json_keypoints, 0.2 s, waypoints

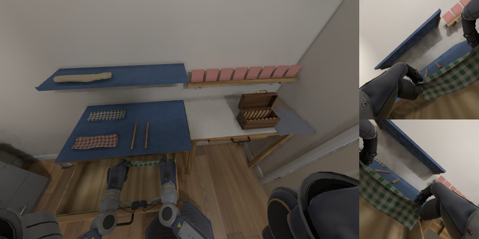R 364 47 820, 72 1 -70, 70 4 72, 0, tips 16 40 123, 23 54 126, 6 55 124, -10 43 56, -22 42 51. L 364 238 820, 72 -1 -70, -69 3 -72, 0, tips 16 -42 123, 24 -56 125, 6 -57 124, -10 -43 56, -22 -42 51. Base. Head -6 49. Camera 109 -6 1442, 66 -7 -75, -10 -100 0
{"right": {"points": [277.8, 45.4, 903.2, 356.9, 46.4, 812.4, 370.9, 47.1, 826.8], "thumb": [16.1, 39.8, 122.7], "index": [23.3, 53.8, 125.6], "middle": [6.1, 54.6, 124.0], "ring": [-9.8, 42.9, 56.3], "little": [-21.9, 42.1, 51.0]}, "left": {"points": [277.4, 238.7, 903.8, 356.7, 237.9, 813.1, 370.6, 237.2, 827.5], "thumb": [16.1, -41.8, 122.7], "index": [23.8, -56.1, 124.9], "middle": [5.6, -56.5, 124.4], "ring": [-10.1, -43.2, 55.9], "little": [-21.6, -42.0, 51.0]}, "base": [0.0, 0.0, 0.000], "head": [-0.099, 0.850]}

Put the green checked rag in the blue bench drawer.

{"right": {"points": [284.1, 45.8, 890.8, 360.8, 46.9, 798.0, 375.1, 47.6, 812.0], "thumb": [16.3, 50.2, 118.7], "index": [21.3, 44.6, 121.9], "middle": [5.8, 50.8, 121.6], "ring": [-10.7, 43.0, 56.8], "little": [-21.6, 42.2, 50.9]}, "left": {"points": [284.4, 239.0, 891.8, 360.4, 238.4, 798.4, 374.8, 237.7, 812.3], "thumb": [16.5, -51.7, 119.1], "index": [22.2, -48.6, 122.1], "middle": [5.5, -51.5, 122.2], "ring": [-10.5, -42.8, 56.2], "little": [-21.2, -42.0, 51.0]}, "base": [0.1, 0.0, 0.000], "head": [-0.101, 0.850]}
